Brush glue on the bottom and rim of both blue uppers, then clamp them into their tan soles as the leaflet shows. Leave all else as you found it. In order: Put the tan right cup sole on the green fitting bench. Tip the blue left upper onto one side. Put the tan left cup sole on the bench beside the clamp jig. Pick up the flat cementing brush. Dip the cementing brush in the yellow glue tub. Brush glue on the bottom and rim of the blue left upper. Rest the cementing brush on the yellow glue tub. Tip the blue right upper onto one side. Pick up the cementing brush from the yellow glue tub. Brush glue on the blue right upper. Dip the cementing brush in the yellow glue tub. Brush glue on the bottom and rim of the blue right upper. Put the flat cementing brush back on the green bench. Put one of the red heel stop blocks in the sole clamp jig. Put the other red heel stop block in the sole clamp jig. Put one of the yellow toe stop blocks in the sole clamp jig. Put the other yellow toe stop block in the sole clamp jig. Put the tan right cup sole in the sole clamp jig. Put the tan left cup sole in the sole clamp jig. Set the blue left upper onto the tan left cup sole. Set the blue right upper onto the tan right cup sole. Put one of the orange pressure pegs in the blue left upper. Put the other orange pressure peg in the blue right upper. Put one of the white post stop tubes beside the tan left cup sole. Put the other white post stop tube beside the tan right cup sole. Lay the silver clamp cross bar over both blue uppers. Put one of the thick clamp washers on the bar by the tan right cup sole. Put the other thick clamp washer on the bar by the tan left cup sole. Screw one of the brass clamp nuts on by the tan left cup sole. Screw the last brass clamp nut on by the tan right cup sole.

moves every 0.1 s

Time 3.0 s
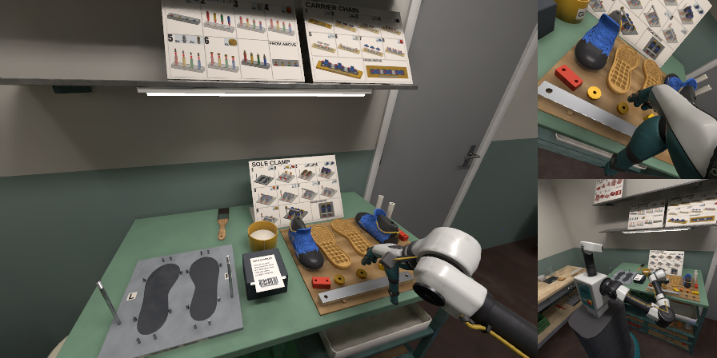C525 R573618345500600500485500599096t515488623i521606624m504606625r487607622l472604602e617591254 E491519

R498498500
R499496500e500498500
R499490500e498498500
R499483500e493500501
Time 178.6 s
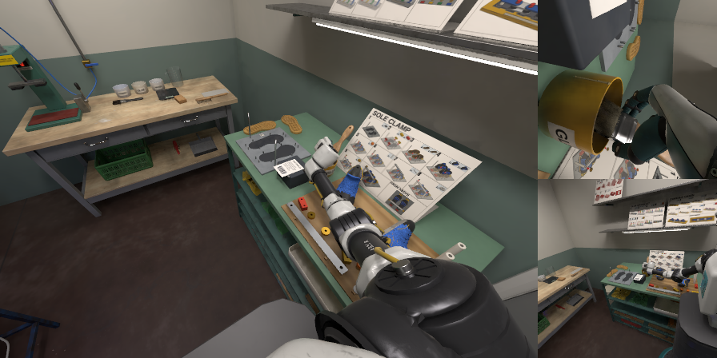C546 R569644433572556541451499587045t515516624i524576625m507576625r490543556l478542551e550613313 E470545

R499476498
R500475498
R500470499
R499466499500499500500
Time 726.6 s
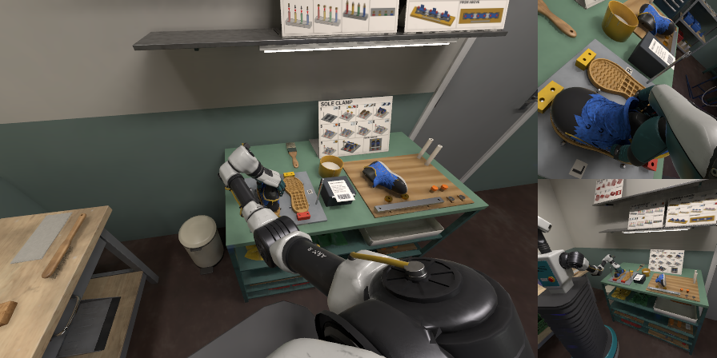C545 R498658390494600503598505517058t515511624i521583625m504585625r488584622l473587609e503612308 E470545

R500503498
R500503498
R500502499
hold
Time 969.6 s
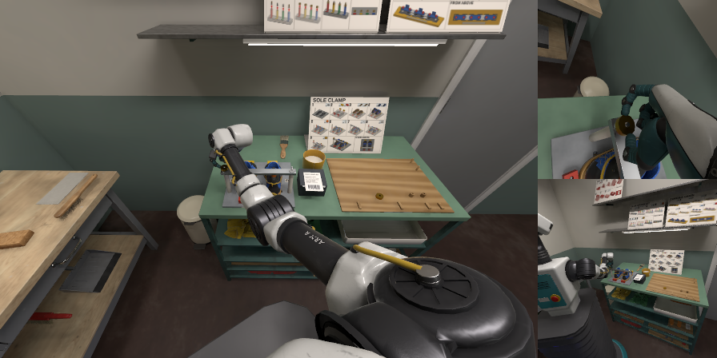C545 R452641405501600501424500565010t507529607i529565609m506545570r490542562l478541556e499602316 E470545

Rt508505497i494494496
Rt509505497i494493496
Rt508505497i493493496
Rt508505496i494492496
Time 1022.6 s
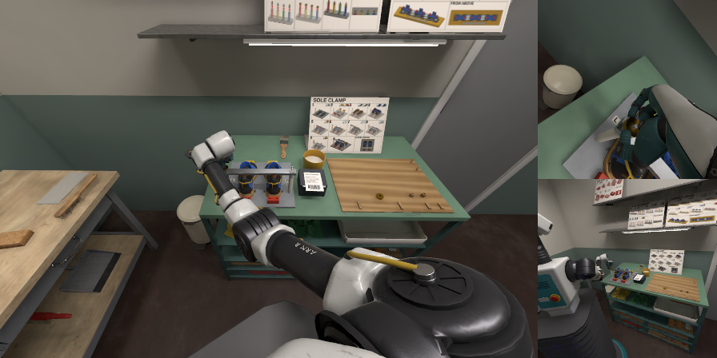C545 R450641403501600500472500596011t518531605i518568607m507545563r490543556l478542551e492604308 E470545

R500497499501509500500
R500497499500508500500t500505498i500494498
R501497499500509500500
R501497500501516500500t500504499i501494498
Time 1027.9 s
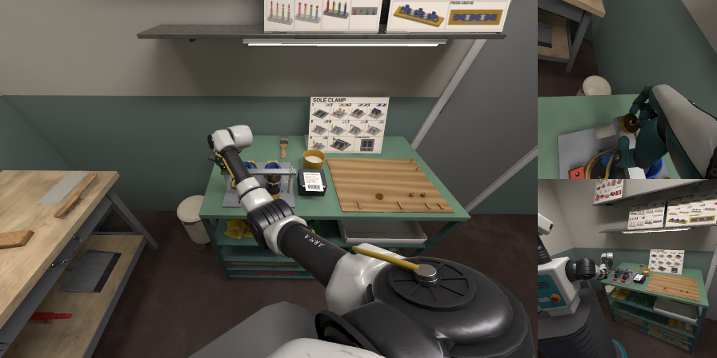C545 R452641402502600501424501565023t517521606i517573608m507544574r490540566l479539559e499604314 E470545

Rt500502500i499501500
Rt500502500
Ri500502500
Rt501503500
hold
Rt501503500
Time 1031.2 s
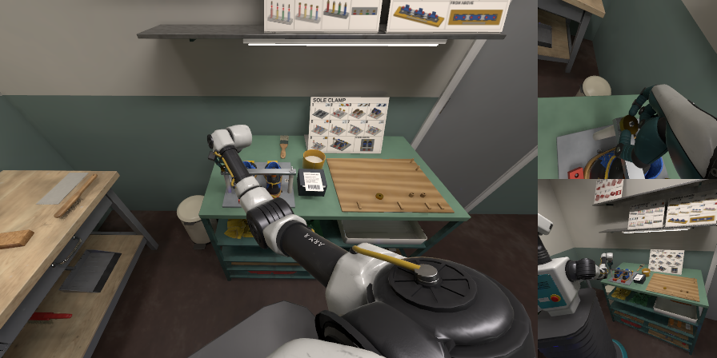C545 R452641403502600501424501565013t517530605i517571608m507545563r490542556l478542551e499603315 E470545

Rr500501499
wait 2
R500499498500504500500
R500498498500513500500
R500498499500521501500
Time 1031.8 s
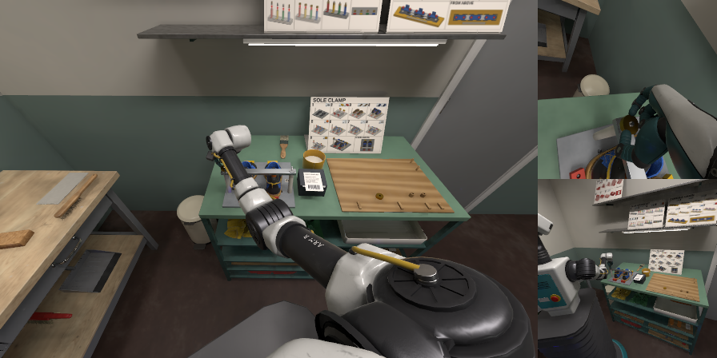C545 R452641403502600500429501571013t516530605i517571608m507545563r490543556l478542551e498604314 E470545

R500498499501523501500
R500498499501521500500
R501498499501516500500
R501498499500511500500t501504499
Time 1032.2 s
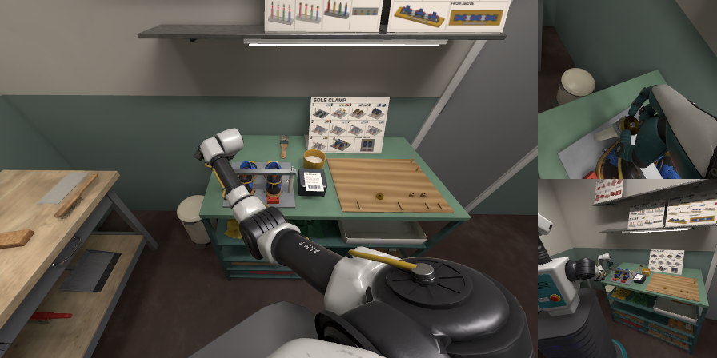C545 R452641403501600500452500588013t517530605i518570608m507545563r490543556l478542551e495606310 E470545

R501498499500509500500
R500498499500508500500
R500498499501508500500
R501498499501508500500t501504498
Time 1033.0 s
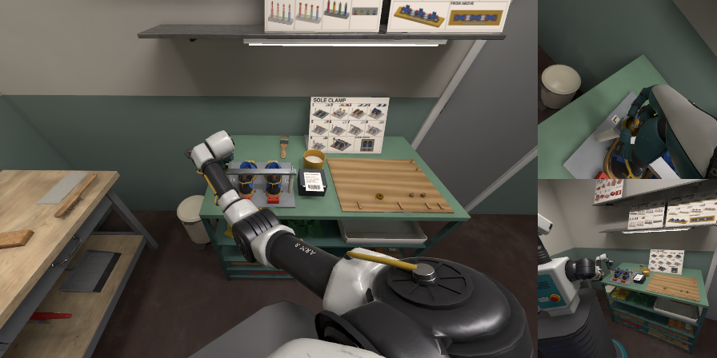C545 R450641402501600500474500596010t518532605i518569607m507545563r490543556l478542551e492605308 E470545

R500497499500508500500t500504499i500494498
R501497499501510500500
R501497500501517500500
R501497501500524500500
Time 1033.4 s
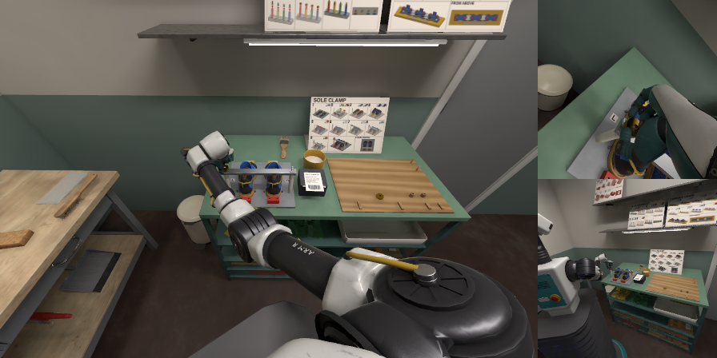C545 R450641403501600501490500599008t519533605i518568607m507545563r490543556l478542551e489603307 E470545

R501497501500527500500
R503497501501521500500
Rt500503499i501495498
Ri501495499
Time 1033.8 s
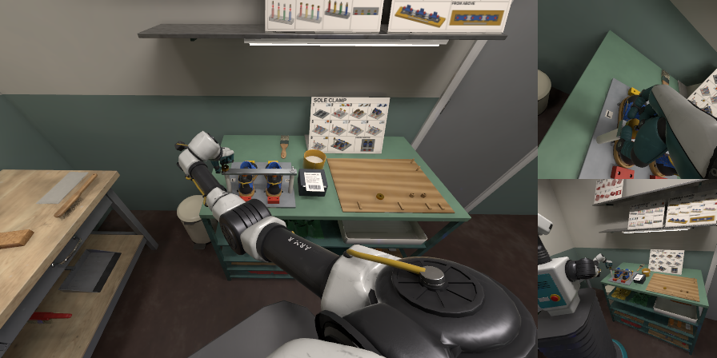C545 R449641403500600501517499599004t519536604i518565606m507545563r490543556l478542551e486597309 E470545

R504497498500501500500
Rt499503500i500495499
Ri500494498
Ri500495498
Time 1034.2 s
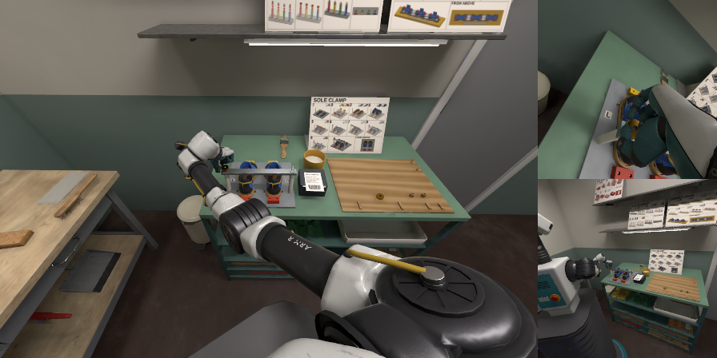C545 R449641404500600501518499598002t519537605i519564607m507545563r490543556l478542551e486597309 E470545

Rt498496503i499501501m500499503r500499502l500499501
Rt496483507i497511504m500498507r500499504l501498505
Rt497476508i497517505m500499507r500498508l501497506
Rt497481504i497518504m500500506l501499507
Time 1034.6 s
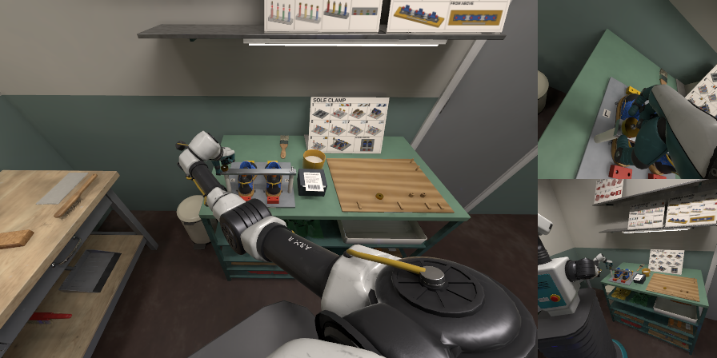C545 R450641404501600501518499598026t516519612i516576612m507543570r490541562l479539556e486597309 E470545

Rt498489500i499509501m500500505r500500504
Rt499496499r500500502l500500502
Rr500500502l500500501
hold
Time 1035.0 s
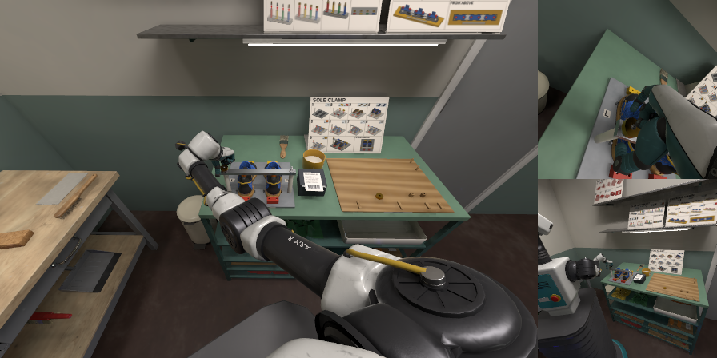C545 R449641404500600501518499598035t515512611i515582612m507543574r490541565l479539559e485597309 E470545

hold
hold
Rt501505495i501495495
hold
Ri501495496
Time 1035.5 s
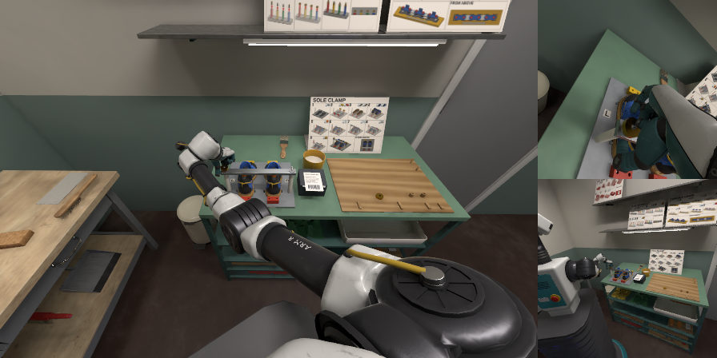C545 R449641404500600501518499598028t516517607i516577608m507543574r490541566l479539560e485597309 E470545

Rt500504498i500496499
Rt501505500i501495500
Ri501495500
Rt501503500i501495500
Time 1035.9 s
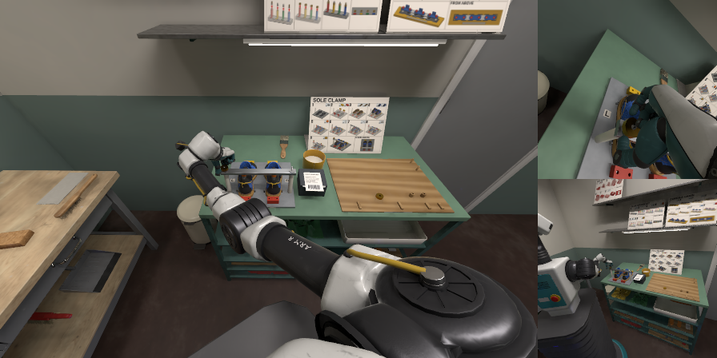C545 R449641404500600501518499598021t517521607i517572607m507543574r490541566l479539560e485597309 E470545

Rt500502500i500495500
Ri500495501
Rt499496500i500495500
Ri501495500
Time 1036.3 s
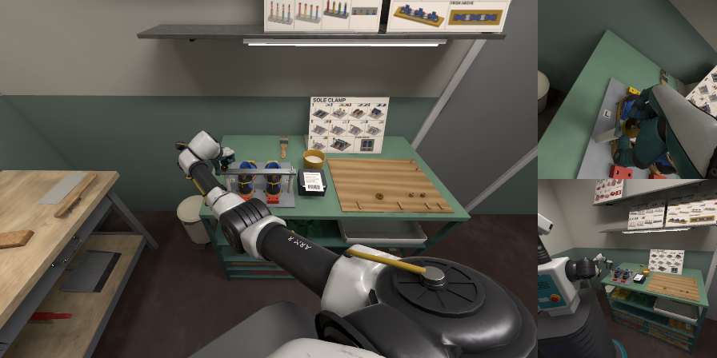C545 R449641404500600501518499598019t516521606i517567608m507543574r490541566l479539560e485597309 E470545

Rt500501500i500498499
Rt501506499i501496498m500500498r500500498l500500498
Rt501509498i501495497m500500497r500500497
Rm500500497l501500497
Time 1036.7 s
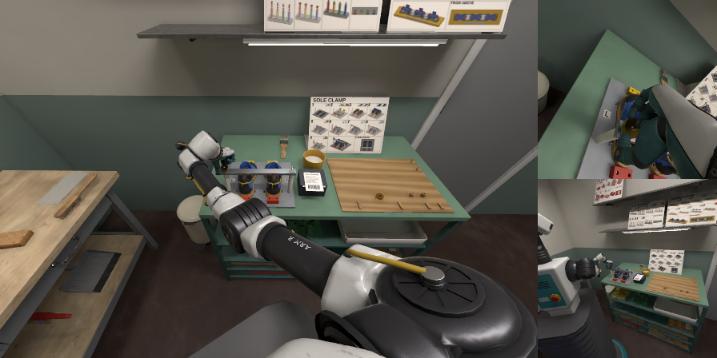C545 R450641404500600501518499598013t517527605i518566608m507543572r490541563l479539558e485597309 E470545

Rt501505499i501493497m500500497r500500497l501501497
Rm500500497r500500497
Rt500503500m500500497l500500498
Ri501493497m500500497r500500497l500500498
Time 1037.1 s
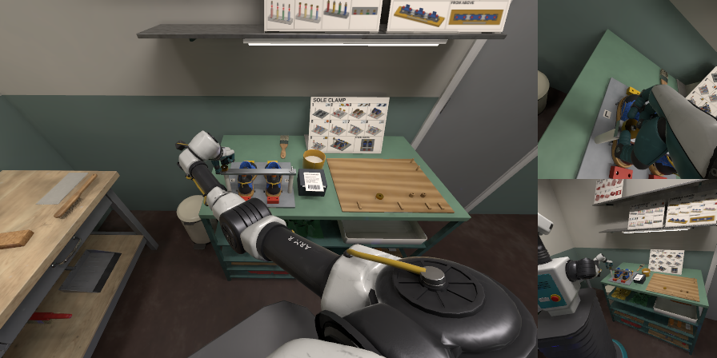C545 R450641404500600501518499598011t518529605i518566608m507543568r490541560l479540555e486597309 E470545

Rm500500497l500500498
Rm500500497r500501497l500501498
Rm500500497l500501498
Rt500502499m500501498l500501498
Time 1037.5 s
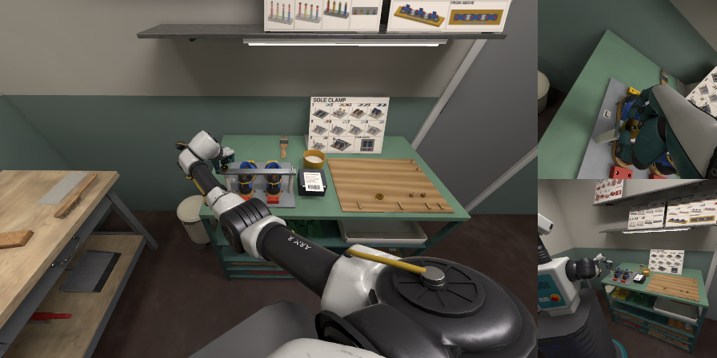C545 R450641404500600501518499598011t518529606i518566608m507544564r490541557l478541552e485597309 E470545

Rr499501499
Rm500501499l500501499
Rm500501499r500501499
Rr500501499
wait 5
Rt501506498i501495498m500500501r500500501
Rt500500499i500502500m500500502l500500501
Rt500497500i500505500m500500503r500499502l500499502
Rt496497500i503504500r500499502
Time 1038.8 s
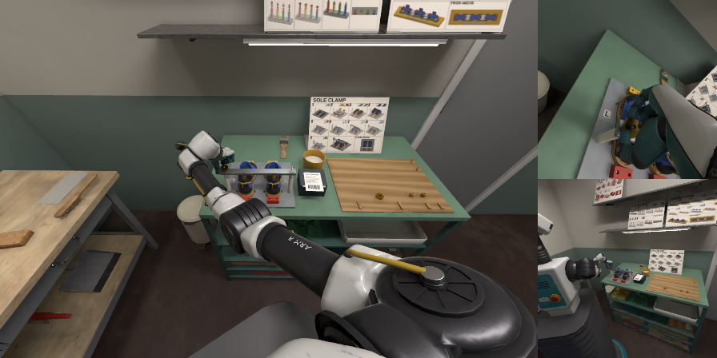C545 R449641404500600501518499598012t518529605i518568608m507545565r490542557l478542552e485597309 E470545

Rt491498501i509501500m500500502r500499502l501499502
Rt487502500i512497500m500500502r500500502l501500502
Rt488503500i511495500r500500502
Rt494505500i505494500m500500502
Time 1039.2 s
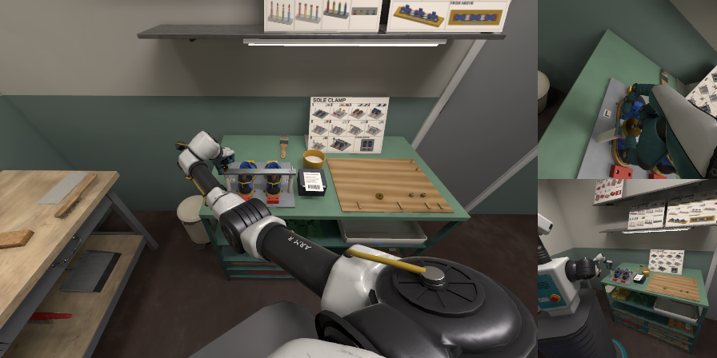C545 R449641404500600501518499598013t505528606i530567608m507545567r490542560l478541554e485597309 E470545

Rt501508499i499492498r500500501l500500501
Rt506511498i495491497
Rt508510498i495493497r500500501
Ri496496499
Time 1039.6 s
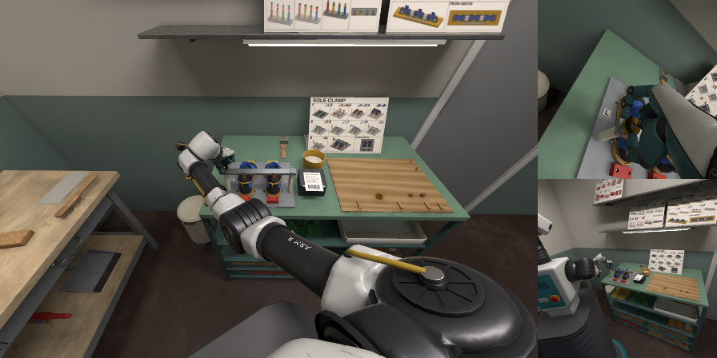C545 R449641404501600501518499598005t505532606i527558606m507545568r490542561l478541555e485597310 E470545

Rt507507497
Rt508506497i497499499m500500501
Rt509506497i496499498
Rt509505496i495499498l500500501
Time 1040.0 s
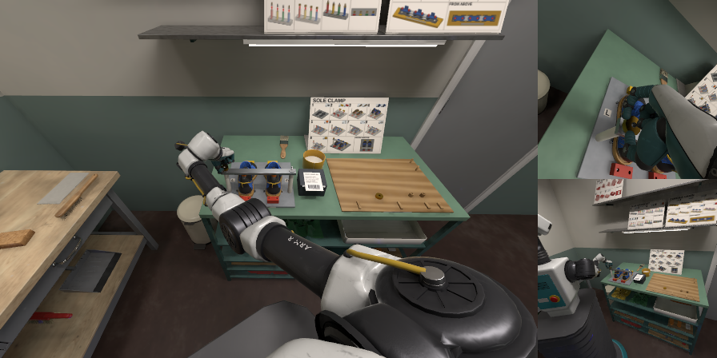C545 R449641404500600501518499598004t512533607i525559606m507545569r490542561l478541555e485597310 E470545

Rt507504496i495499499
Rt505504497i496499500
hold
Rt500493502i497507502
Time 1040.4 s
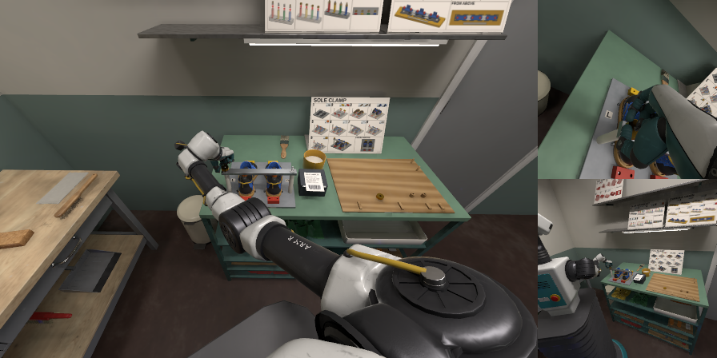C545 R449641404500600501518499598000t520537603i520558605m507545569r490542562l478541556e486597309 E470545

Rt500491502i498510502r500500501
Rt500490502i498512502
Rt498495501i500507501
Rt492498501i505503501
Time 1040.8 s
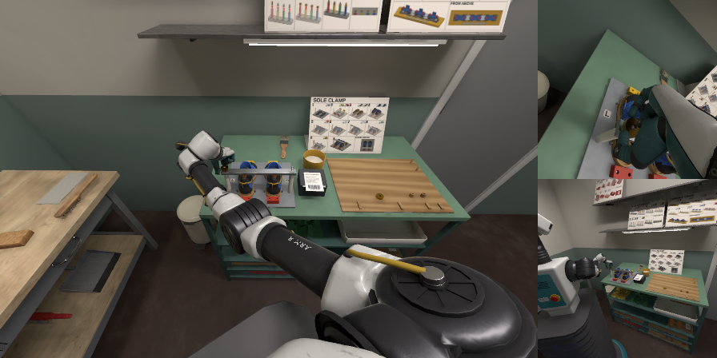C545 R450641404501600501518499598015t519527605i518569607m507545569r490542562l478541556e486597309 E470545

Rt487501500i511498500
Rt486503500i513495500
Rt491504500i509494500
Rt498507499i502493499
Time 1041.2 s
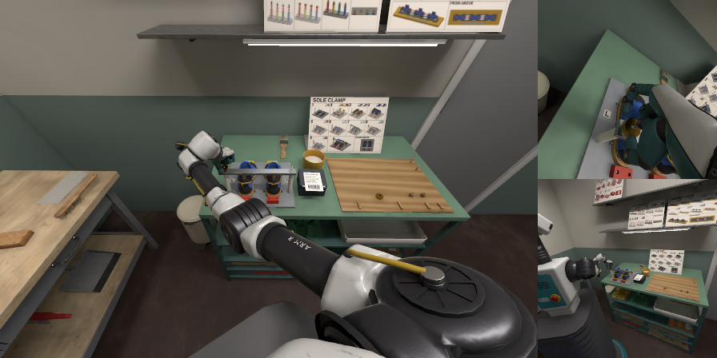C545 R449641404500600501518499598012t504528606i531566608m507545569r490542562l478541556e485597310 E470545

Rt504510498i496491498
Rt506512497i494491497
Rt507509498i496495498
Ri497498499
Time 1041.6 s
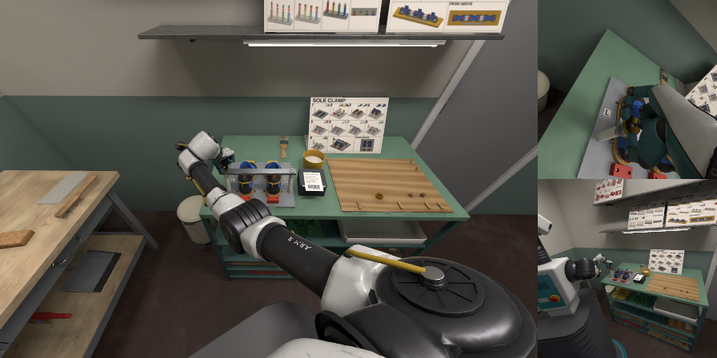C545 R449641404500600501518499598004t506532606i527557606m507545569r490542562l478541556e485597310 E470545

Rt507506498i497499499
Rt507506497i496500499
Rt508505496i495499498
Rt507504496i496500499
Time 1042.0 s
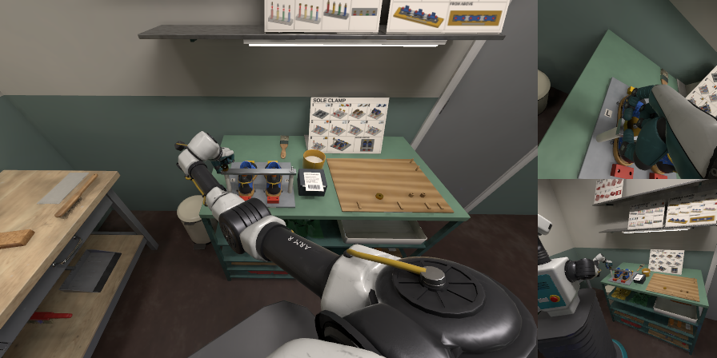C545 R449641404500600501518499598003t514534606i523558606m507545569r490542562l478541556e486597310 E470545

Rt505504497i496500500
Rt504503497
Rt503501499
Rt500492502i497509502
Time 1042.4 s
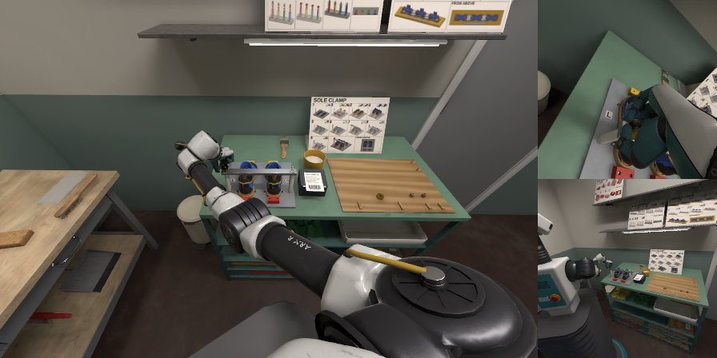C545 R449641404500600501518499598000t520537603i519558606m507545569r490542562l478541556e486597309 E470545

Rt500490502i497512502
Rt499491502
Rt495496501i503505501
Rt489499501i510500501
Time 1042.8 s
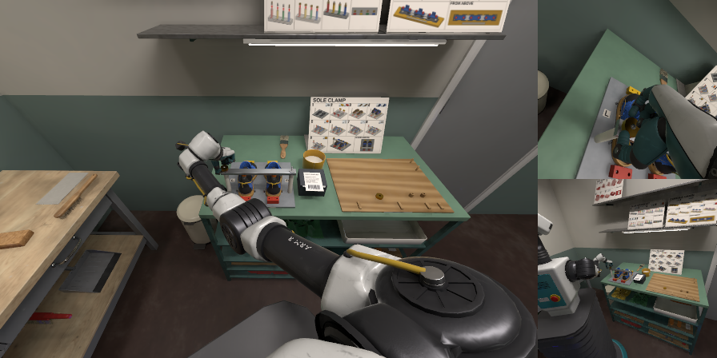C545 R450641404500600501518499598015t518527605i518570608m507545569r490542562l478541556e486597309 E470545

Rt485502500i513496500
Rt488504500i511495500
Rt495506499i504494499
Rt502509499i498492499
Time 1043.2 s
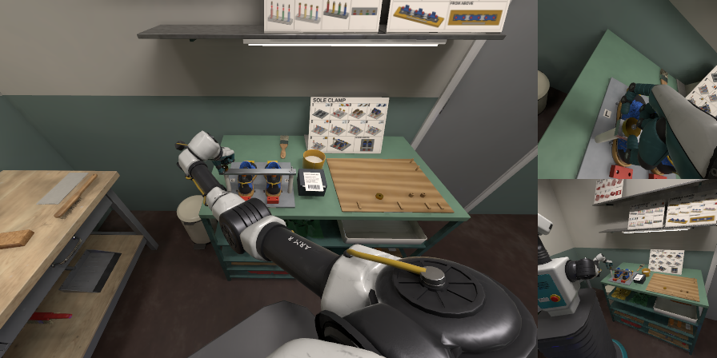C545 R449641404500600501518499598011t504529606i531565608m507545569r490542562l478541556e485597310 E470545

Rt506511498i495490497
Rt507509498i495493497
Rt507508498
Rt507507497i497499499
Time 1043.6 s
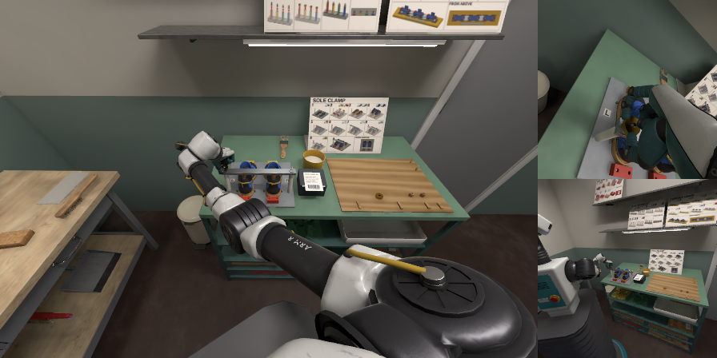C545 R449641404500600501518499598005t507532606i527558606m507545569r490542562l478541556e485597310 E470545

Rt507506497i497499499
Rt507506496i496500499
Rt507505496i495499499
Rt505504497i495500500
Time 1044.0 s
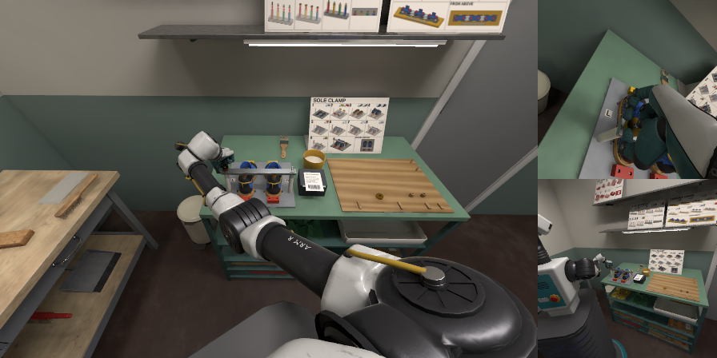C545 R449641404500600501518499598003t515534606i523558605m507545569r490542562l478541556e486597310 E470545

Rt505503497i496500500
Rt504502498
Rt501492502i498508503
Rt500490503i498511503
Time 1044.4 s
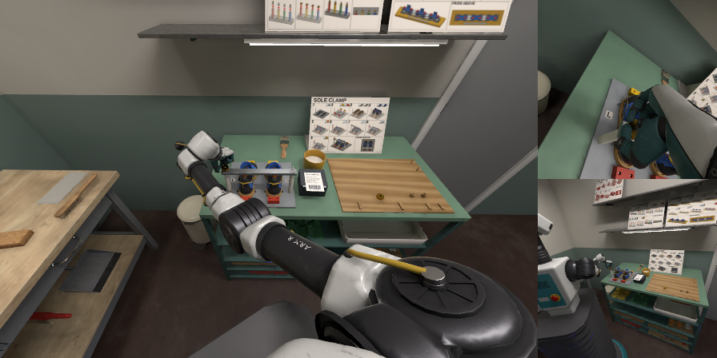C545 R449641404500600501518499598001t520536604i519559605m507545569r490542562l478541556e486597309 E470545

Rt500491502i498512502
Rt497495501i501507501
Rt491499500i507502500
Rt486501500i512497500
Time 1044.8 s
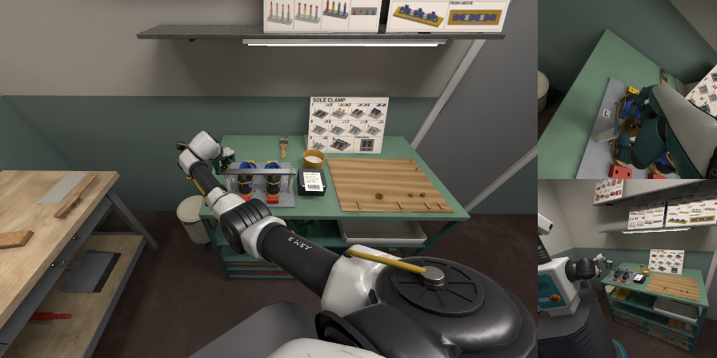C545 R450641404500600501518499598016t516527606i520570608m507545569r490542562l478541556e485597310 E470545

Rt486503500i512495500
Rt492505500i507494500
Rt499508499i500492499
Rt505511498i496491497
